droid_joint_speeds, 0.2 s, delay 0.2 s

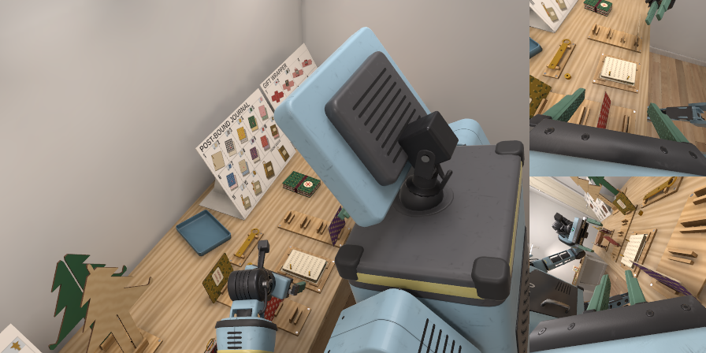R joints -18 52 20 114 126 -69 -38, 297 -314 118, 22 92 -32, 55 -39 -74, 27. L joints 52 27 -51 120 -114 74 -23, 367 -15 130, 0 -70 -71, -100 0 1, 110. Torso joints 472. Base. Camera 21 598 1056, 40 -66 -64, -89 -46 -7

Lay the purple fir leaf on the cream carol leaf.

[0.69, 0.40, -0.37, -0.35, -0.16, -0.56, -0.70, 0.75, 0.00, 0.00, 0.00, 0.01, 0.00, 0.00, 0.00, 0.00, -0.001, 0.000, 0.000, 0.00]
